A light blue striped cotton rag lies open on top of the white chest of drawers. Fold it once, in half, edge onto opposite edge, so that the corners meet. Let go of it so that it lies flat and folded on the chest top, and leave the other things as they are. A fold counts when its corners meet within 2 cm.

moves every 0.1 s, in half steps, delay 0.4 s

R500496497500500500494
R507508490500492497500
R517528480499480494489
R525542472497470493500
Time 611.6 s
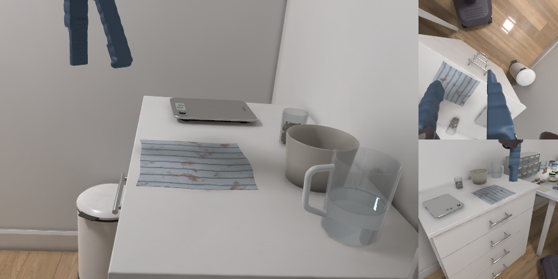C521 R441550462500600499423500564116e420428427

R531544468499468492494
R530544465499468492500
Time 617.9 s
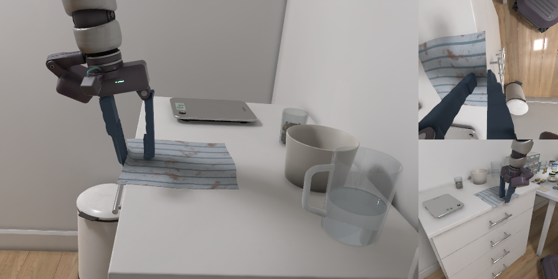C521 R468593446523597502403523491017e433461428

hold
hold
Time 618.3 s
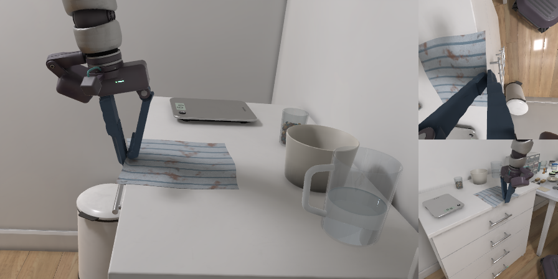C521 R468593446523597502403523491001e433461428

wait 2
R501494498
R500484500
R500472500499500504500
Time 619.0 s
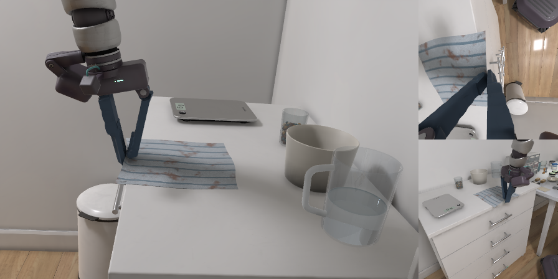C521 R468593446523597502403523491001e433461428

R515486496497500510500
R504494498
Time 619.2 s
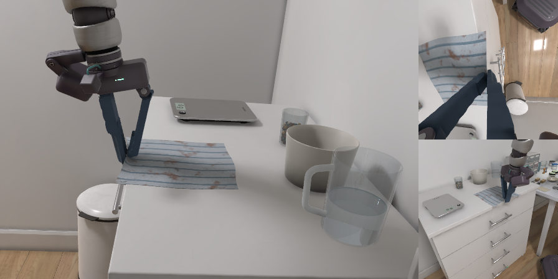C521 R468591446523597502403523491001e434458427

hold
R498496499
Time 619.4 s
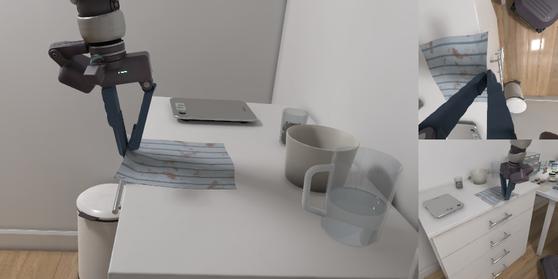C521 R470588447518598502402518491001e440456424

hold
hold
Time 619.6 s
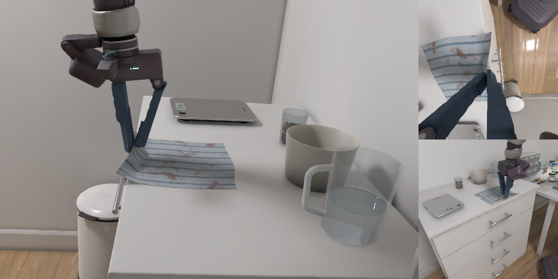C521 R471587446514599501401514491001e441456423

hold
hold
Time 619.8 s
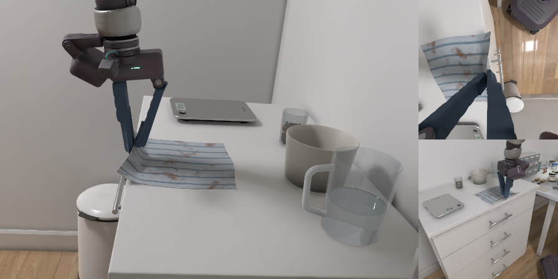C521 R471587446515599501401515491001e441456423

hold
hold
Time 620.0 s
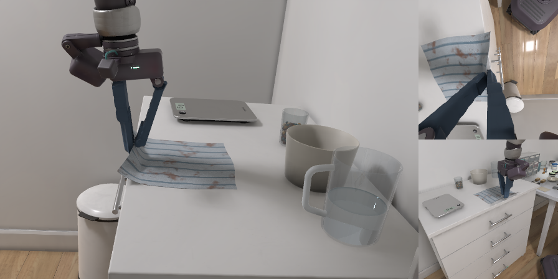C521 R471587446515599501402515491001e441456424

hold
hold
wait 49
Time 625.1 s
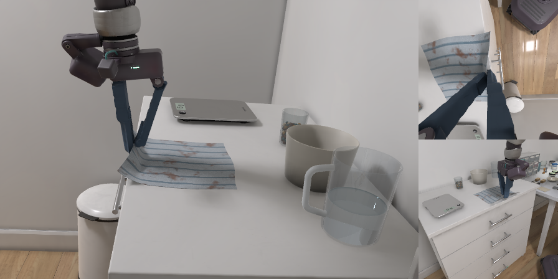C521 R471587446515599501402515491001e441456424

R510494500501500508500
R522490501500500517500
R528490498498500520500
R532490501498500520500
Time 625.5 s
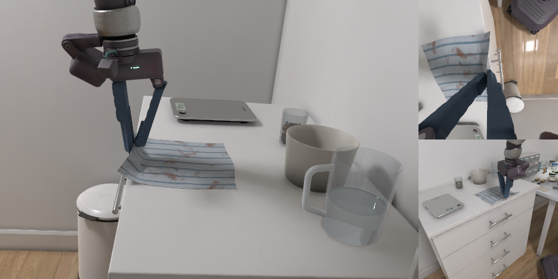C521 R471587446515599501402515491001e441456424

R536494501497500518500
R540498502499500512500
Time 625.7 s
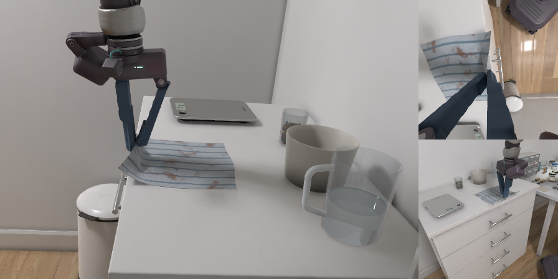C521 R473586447508600501401508491001e445457421

R545500503
R549504501500500497500
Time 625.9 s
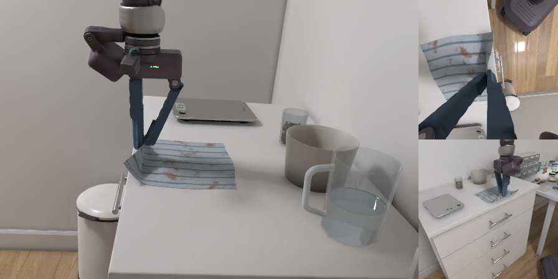C521 R477585447500600500400500491001e450460420

R550504502501500491500
R554504504502502487500
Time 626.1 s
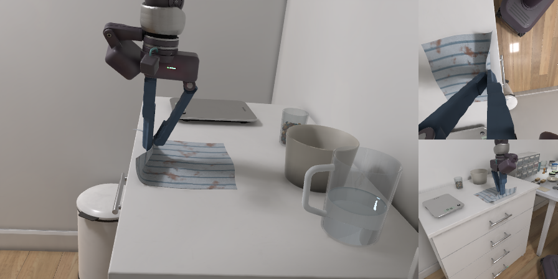C521 R481585447495600500401495491001e453464421

R554502504501502486500
R554500504501500486500
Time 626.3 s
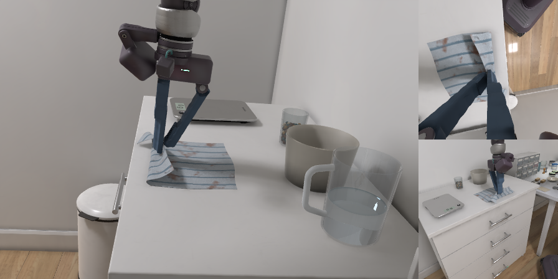C521 R487586447494600499401494491001e455468421

R554498504502500484500
R552498503503500485500
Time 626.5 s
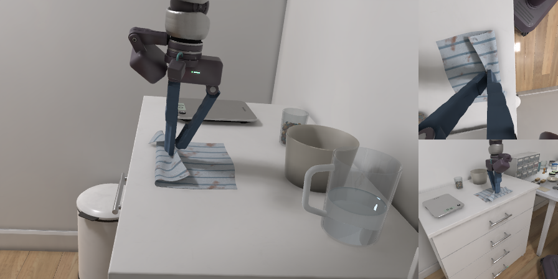C521 R493587448499600500400499491001e456470421

R546502501502500487500
R539504501501500488500
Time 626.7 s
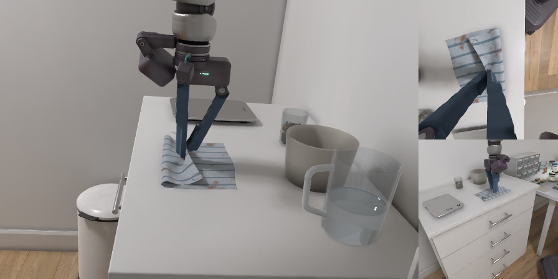C521 R499587449503600500400503491001e457472422

R529504504501500491500
R519504504502500494500
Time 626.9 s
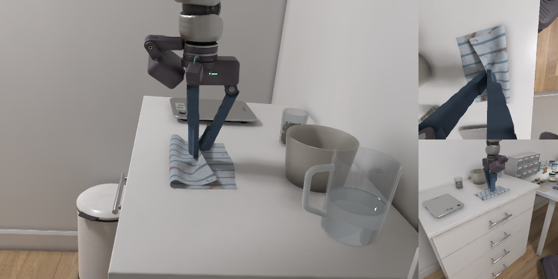C521 R505587449508600501401508492001e458474422

R509504501501500496500
hold
